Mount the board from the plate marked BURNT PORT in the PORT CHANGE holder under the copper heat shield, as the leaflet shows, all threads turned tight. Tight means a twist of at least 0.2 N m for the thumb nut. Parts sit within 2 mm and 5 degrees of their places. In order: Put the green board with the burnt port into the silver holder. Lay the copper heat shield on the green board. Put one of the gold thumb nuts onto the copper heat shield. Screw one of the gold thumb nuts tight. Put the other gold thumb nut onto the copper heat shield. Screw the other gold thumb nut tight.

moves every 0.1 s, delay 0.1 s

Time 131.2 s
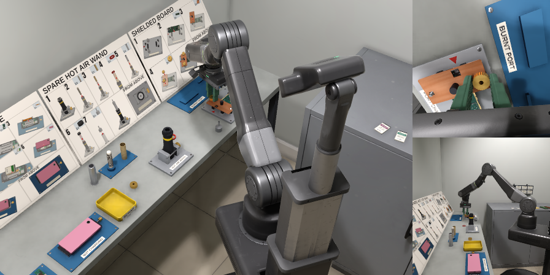C544 R504833659500600500446500584025e514718586

R500499499500561500500
R500499499500561500500
R501499499500561500500
R501499499500560500500
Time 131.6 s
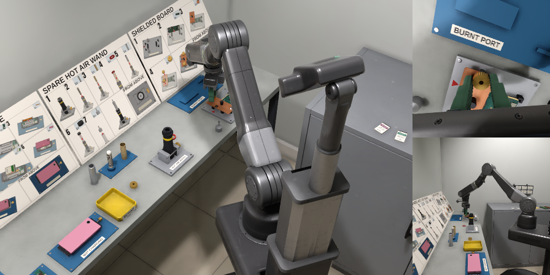C544 R504833659500600500533500595025e514718586

R501499499500560500500
R500499499500561500500
R500499499500561500500
R500499499500561500500
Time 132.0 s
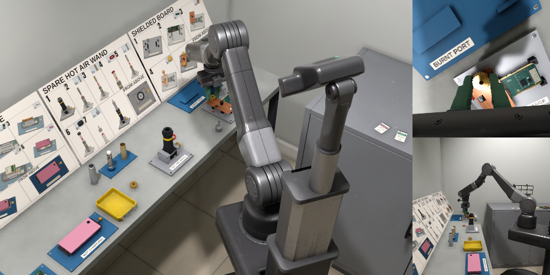C544 R504833659500600500594500534025e514718586

R500499499500561500500
R500499499500560500500
R500499499500560500500
R500499499500561500500
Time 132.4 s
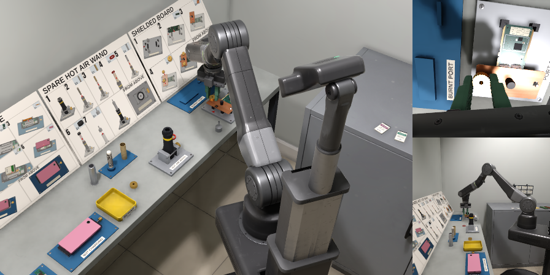C544 R504833659500600500585500448025e514718586

R500499499500561500500
R500499499500561500500
R500499499500560500500
R500499499500560500500
